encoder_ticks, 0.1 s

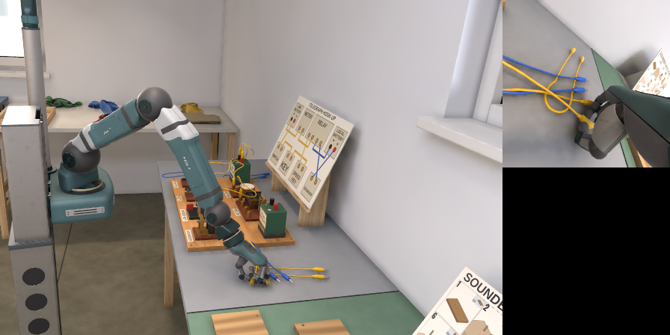R joints 45 47 102 -9 -6, 494 -424 -4, -1 -7 -100, 75 -66 3, 1, tips 18 34 106, 19 58 108, 6 43 66. Torso joints 649. Base. Camera -1 -1443 755, 39 86 -33, 92 -39 7
2565,2583,3213,1951,1984,1,18,34,106,19,58,108,6,43,66,649,0,0,2048

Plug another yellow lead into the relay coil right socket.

2558,2582,3215,1941,1859,2,17,33,106,19,56,107,6,44,67,649,0,0,2048
